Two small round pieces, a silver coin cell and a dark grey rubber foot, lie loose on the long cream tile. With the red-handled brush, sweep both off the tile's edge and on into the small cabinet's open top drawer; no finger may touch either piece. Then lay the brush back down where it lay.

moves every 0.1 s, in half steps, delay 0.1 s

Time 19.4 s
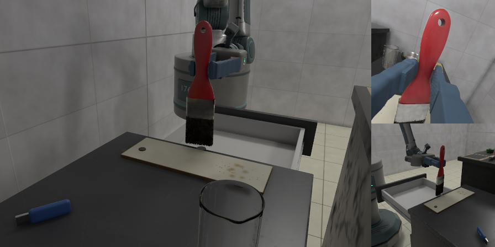C522 R506528403450505413413498550027e535437494

R484484500498506500500
R468472497496516502500
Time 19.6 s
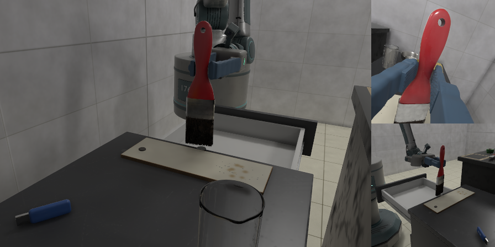C522 R505527402449504414414498551027e535437495

R453472491496526504500
R446482485499532506500
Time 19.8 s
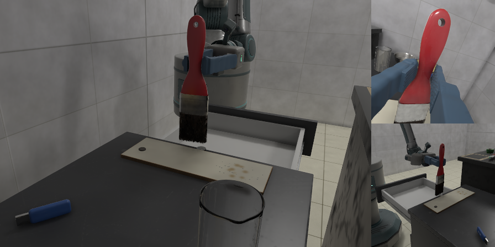C522 R501524402444503418417497556027e535437495

R442490484500534504500
R442494486500534502500
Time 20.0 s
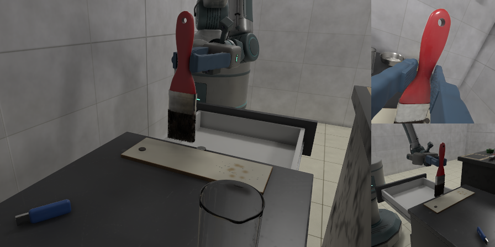C522 R495523400434501425425495566027e535438493

R442496488500534500500
R438498488500534498500
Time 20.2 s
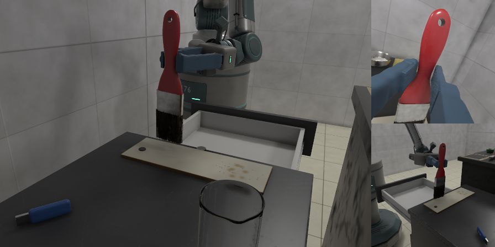C522 R487523398423501437437495577027e534443490

R434500487498534496500
R433504489497532494500
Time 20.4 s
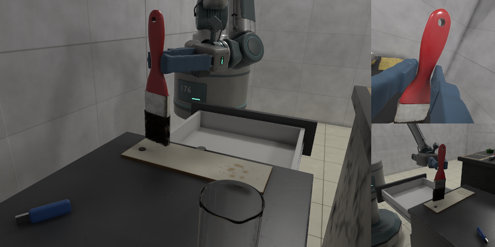C522 R482523396417502445445496583027e533444489

R441510490499526494500
R453512493500518496500
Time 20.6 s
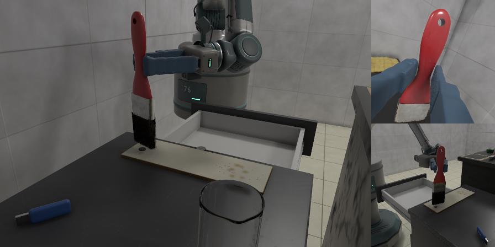C522 R475524395411504455455497589027e531449486

R474508499498510498500
hold
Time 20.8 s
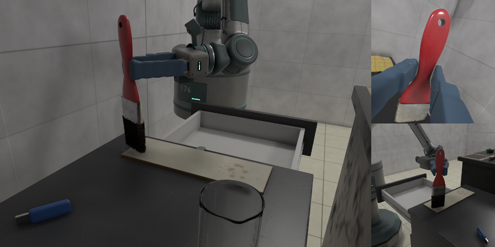C522 R470526394408505460460498592027e529452484

hold
R500496502
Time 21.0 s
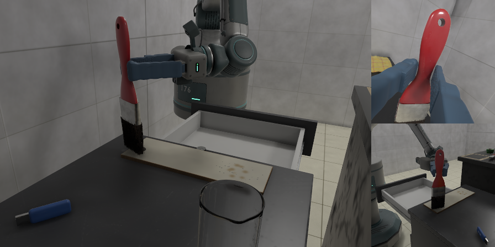C522 R470526394408505461461498592027e529453483

hold
R500502502
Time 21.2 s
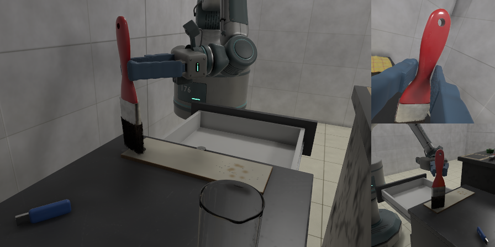C522 R470526394408505461461498592027e529453483

R500504502
R500506502
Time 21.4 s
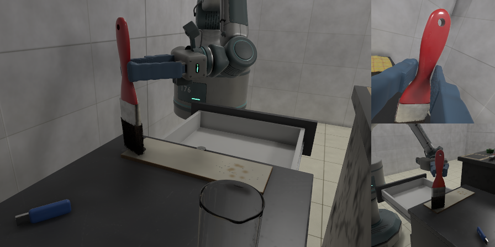C522 R470527394408505461461498592027e529453483

R498508502
R500496502
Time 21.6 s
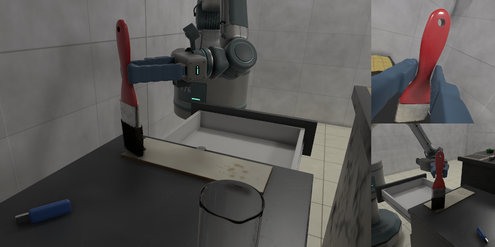C522 R470528394408504461461498592027e529454483

hold
hold
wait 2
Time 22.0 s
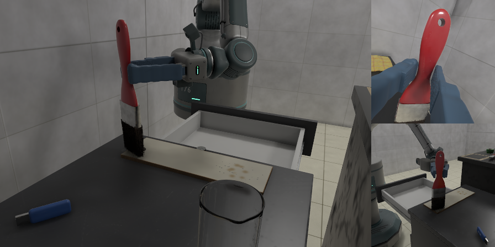C522 R470528394408505461460498592027e529454483

hold
R501496506
R514496517
R531496531
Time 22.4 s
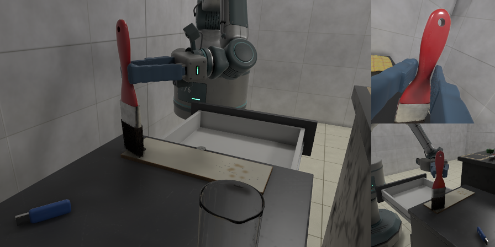C522 R470528394408505461460498592027e530453483

R549494543
R560494552
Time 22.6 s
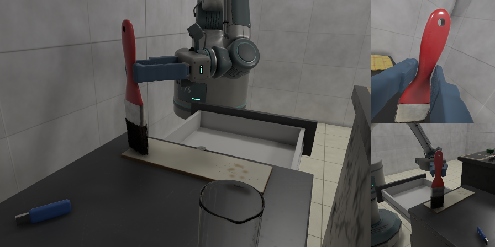C522 R475528398408505460460498592027e533451485

R564496556
R562496556
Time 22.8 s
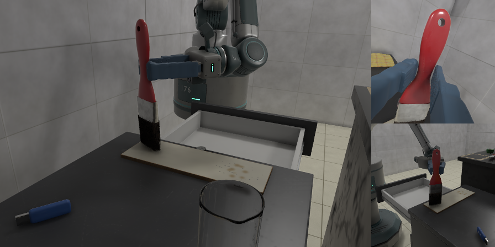C522 R480528402408505460460498592027e535449486

R551496547
R538496536
